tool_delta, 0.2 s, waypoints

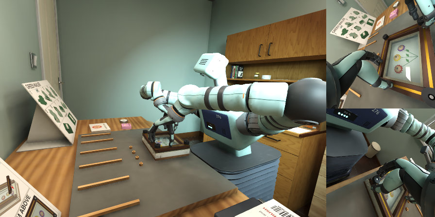R 42 233 730, 0 100 -1, 77 -1 -64, 33, tips 12 16 105, 20 62 106, 5 62 105. L 6 238 572, -1 100 0, 92 1 -39, 60, tips 13 -3 104, 21 -75 105, 5 -76 105. Base. Camera 1131, 1 19 98, 100 -5 0

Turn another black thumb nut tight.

R499500501501500471499t500499500i500500500m500500500 L500500508499501500497t501497500i500500500m500498502 B500500500
